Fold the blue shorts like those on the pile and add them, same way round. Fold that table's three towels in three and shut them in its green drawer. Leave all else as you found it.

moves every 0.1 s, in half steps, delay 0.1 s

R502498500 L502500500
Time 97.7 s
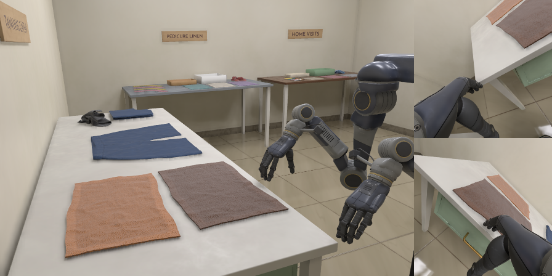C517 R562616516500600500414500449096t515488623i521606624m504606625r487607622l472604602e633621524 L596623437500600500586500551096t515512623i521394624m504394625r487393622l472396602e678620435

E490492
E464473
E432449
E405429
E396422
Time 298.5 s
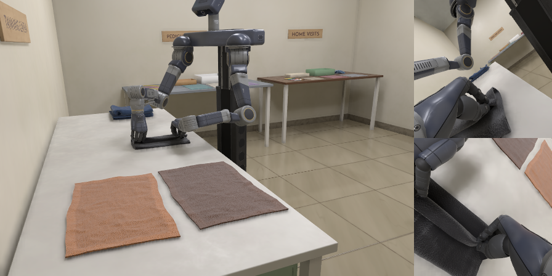C517 R413614635479588542531547417000t515539625i522552626m502549624r487547622l472549609e428577706 L462614651480582553529557423000t517460625i522447627m508447626r487453622l473451609e543589638

hold
Rt505540477i497476488m503492495r500502500l499502501 Lt504462478i496525488m497512493r500498500l499498501
Rt502519491i499493496m502503499r500512501l498509501 Lt501483491i498505497m497501497r499489501l498490501
Rt500492499i499514500m501517501r498524502l499519501 Lt499509499i499488500m497486500r500479500l498477501
Rt500481500i499518500m501520501r499522500l500521500 Lt499519500i499483500m498480500r500476501l500477499
Rt501478500i499520499m501520500r501514499 Lt499523500i499480499m498481500r501485499
Rt500484500i500512499m501511500r502506498l501508499 Lt499515501i500488499m499490500r501493499l502493499
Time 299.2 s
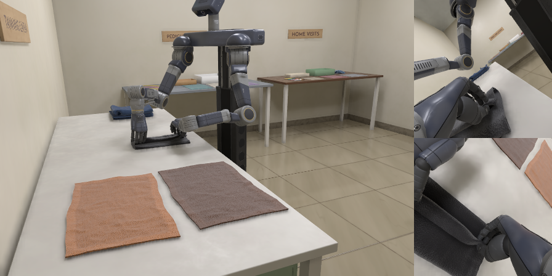C517 R413614635479588542531547417022t515530624i521566626m504566625r486569623l471569610e428577706 L462614651480582553529557423022t515470624i521434627m504432626r487431623l471429610e543589638

Rt500495500i500504499m500504500l501504499 Lt500505500i500496499m500498500
Rt500501500i500499500 Li500501499
Rm500499500 Lt500499500i500502500
Lt500499500
hold
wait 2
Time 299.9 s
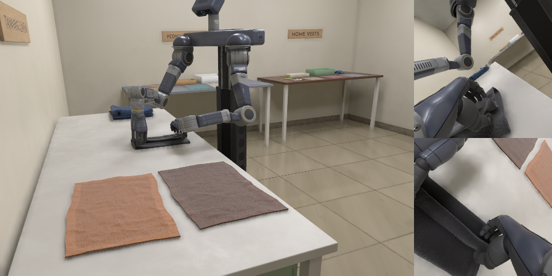C517 R413614635479588542531547417036t515522624i521573625m504573625r488573621l472574609e428577706 L462614651480582553529557423036t515479624i521428626m504427625r488427622l473425609e543589638

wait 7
R499500502
hold
R500498503
hold
hold
R501498506494500498500 L499498504494500498500
R501496508488500496500 L497496508488500496500
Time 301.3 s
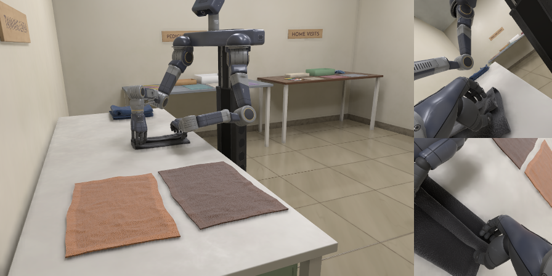C517 R413614635479589541531546417036t515522624i521573625m504573625r488573621l472574609e428577707 L462614651480583552530555422036t515479624i521428626m504427625r488427622l473425609e543589638

R499494512482500494500 L494494511479500491500
R499494514478500493500 L493494512473500489500
R502496514476500492500 L493494512470500490500
R500496513474500491500 L493494512470500490500
R500498513476500489500 L496496512470500490500
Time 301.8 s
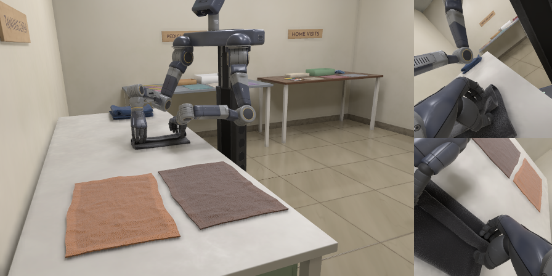C517 R413613637486597522534525409036t515522624i521573625m504573625r488573621l472574609e431584716 L460614653489595530533532411036t515479624i521428626m504427625r488427622l473425609e542588635

R501500511477500490500 L497498510470500490500e491488476
R501504511476500492500 L497504510471500488500
R500510510476500492500 L497508510473500489500
R501512508482500494500 L498510509478500493500
R502512504488500496500 L501510506484500495500
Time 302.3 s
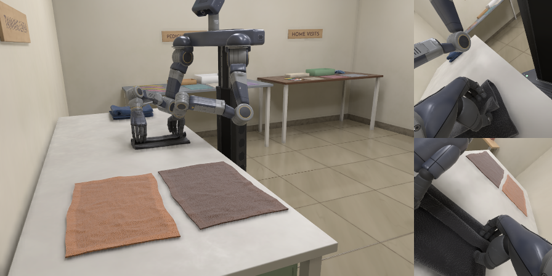C517 R413615639494600501535503406036t515522624i521573625m504573625r488573621l472574609e438589725 L459615655498600504535505407036t515479624i521428626m504427625r488427622l473425609e539585630

R500508503492500497500 L502506501490500497500
L502502501
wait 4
Rm500499500
Ri500499500 L503500502
L503500502501500498500
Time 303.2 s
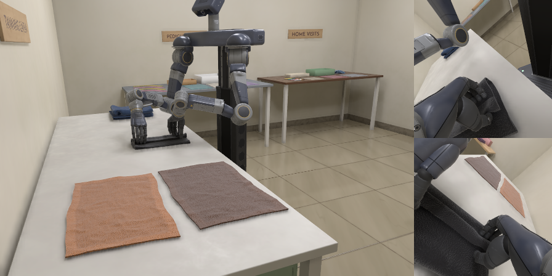C517 R413617639495600498535499406036t515522624i521573625m504572625r488573621l472574609e439590726 L460616655500600500535500406036t515479624i521428626m504427625r488427622l473425609e539585630

Rm499500501
hold
hold
hold
R505500496 L504500495
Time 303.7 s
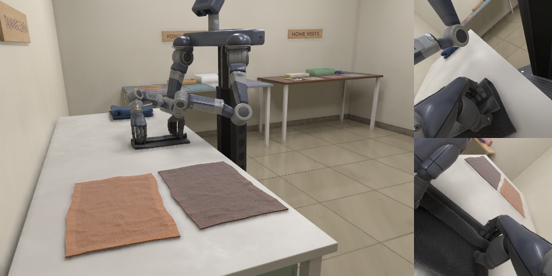C517 R413617639495600498535499406036t515522624i521572625m503572626r488573621l472574609e439590726 L460616655501600501535500406036t515479624i521428626m504427625r488427622l473425609e539585630

R509500489m501500499 L504500488
R510500480 L507500480499500502500
R509500474i500501500 L511500476
R512498471 L511500473
R513498473502500501500 L511500473
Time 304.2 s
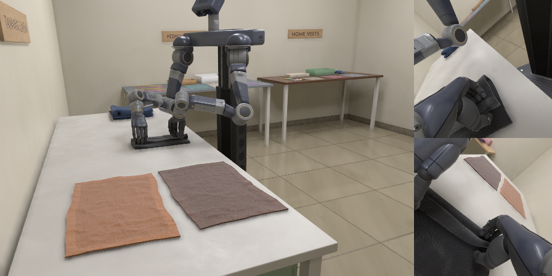C517 R415617634495600498535500406036t515522624i521572625m504572625r488573621l472574609e437589723 L461617650500600500535500406036t515479624i521428626m504427625r488427622l473425609e541585630

R512500474 L511500473
R512498474 L511500473
R513498473 L512498471
R512498471 L513498473
R513498470 L513498473
